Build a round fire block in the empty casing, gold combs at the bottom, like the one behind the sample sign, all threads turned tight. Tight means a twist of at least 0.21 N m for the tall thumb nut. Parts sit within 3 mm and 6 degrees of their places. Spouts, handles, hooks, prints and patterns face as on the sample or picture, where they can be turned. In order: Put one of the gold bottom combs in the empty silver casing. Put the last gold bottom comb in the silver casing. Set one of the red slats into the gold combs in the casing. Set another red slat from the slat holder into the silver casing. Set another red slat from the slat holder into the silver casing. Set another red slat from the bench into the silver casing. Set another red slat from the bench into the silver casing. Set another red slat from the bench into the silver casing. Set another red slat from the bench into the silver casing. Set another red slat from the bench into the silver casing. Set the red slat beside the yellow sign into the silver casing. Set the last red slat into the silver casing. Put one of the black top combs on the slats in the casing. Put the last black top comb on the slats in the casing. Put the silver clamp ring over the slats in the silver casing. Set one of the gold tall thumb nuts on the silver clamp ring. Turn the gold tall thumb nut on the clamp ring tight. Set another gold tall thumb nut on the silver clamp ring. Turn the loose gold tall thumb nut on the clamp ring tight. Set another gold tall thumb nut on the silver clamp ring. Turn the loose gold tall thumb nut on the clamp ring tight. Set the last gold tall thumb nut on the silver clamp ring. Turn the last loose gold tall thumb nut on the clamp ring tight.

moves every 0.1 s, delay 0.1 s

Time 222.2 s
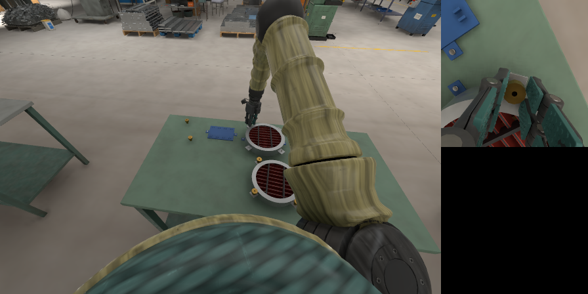C550 R546678455499600501582500557024e535529376

hold
hold
R500499499500501500510
hold
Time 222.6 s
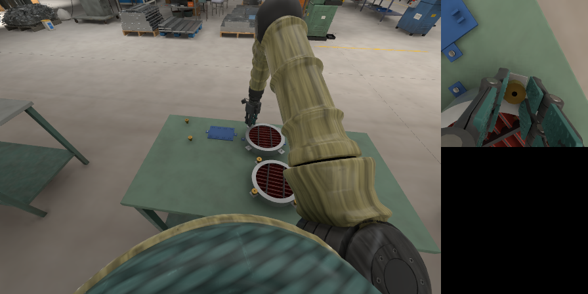C550 R546678455499600501583500555024e535529376

hold
hold
R499498500
R499493500
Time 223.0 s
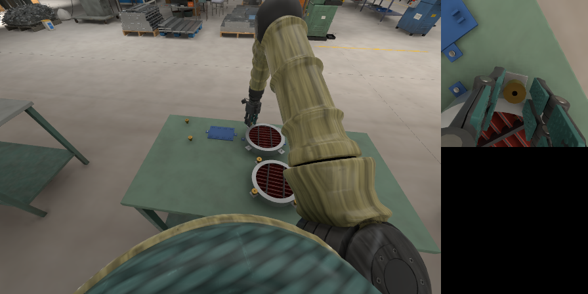C550 R546677455499600500584500554035e535529376

R498486499500499500500
R488484496500493500500
R475487493500485500514
R462492490500478500500
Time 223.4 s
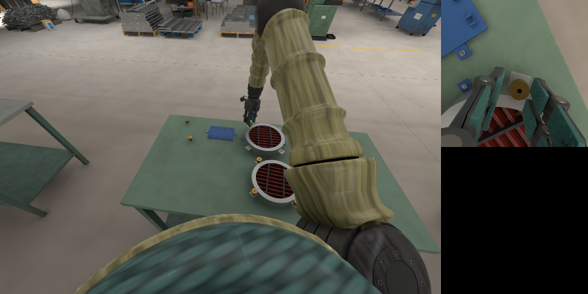C550 R542672454499600501579500561035e534526374

R453497488500472500500
R449500487500469500500e485494495
R448500486500469500500e486495495
R449499487500470500500e485496495
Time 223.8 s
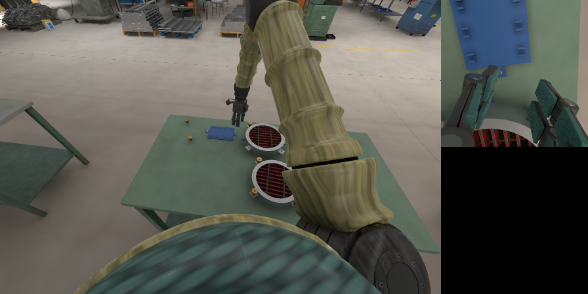C550 R520671447500600501542500591049e526521371

R448499487500469500500e484497496
R449499486500469500500e484498496
R449500486500469500500e484500496
R449500487500469500500e485501497
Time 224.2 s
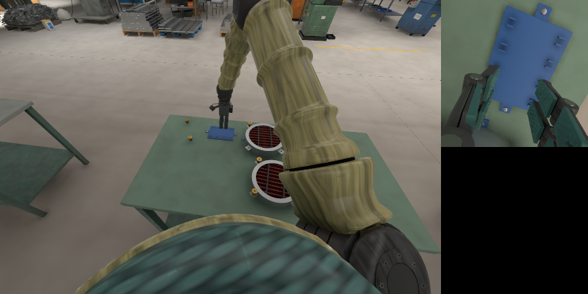C550 R500671442500600500501500600049e520520369

R449499488500470500500
R449499487500470501500
R449500486500470501500
R449500487500469500500
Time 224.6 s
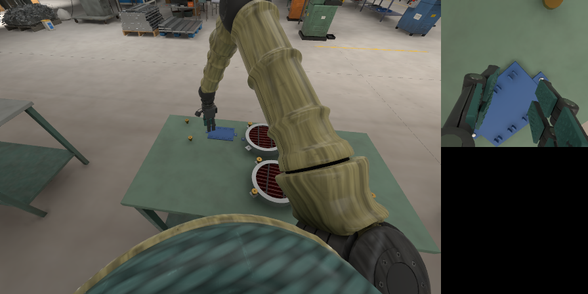C550 R475671435500600501451499587049e511521367

R449500487500469500500
R451500487500471500500e487508499
R456501488500474500500e490509500
R470505492500482501500e491510501
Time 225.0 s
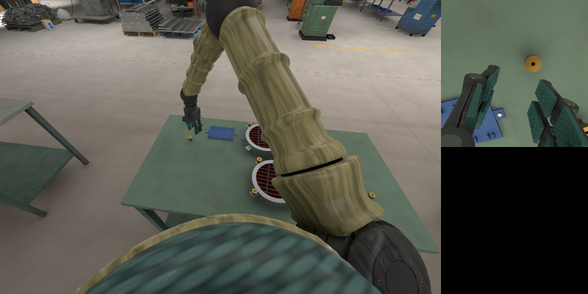C550 R456671430501600501420500561049e505523366

R484508496500490501500
R494507498
hold
R500499500500500500500
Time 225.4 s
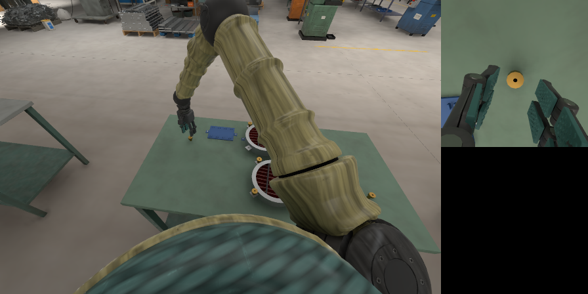C550 R449674428500600501413500549049e501527366

hold
R500501500500500500494
R500509501
R500517501500499501500
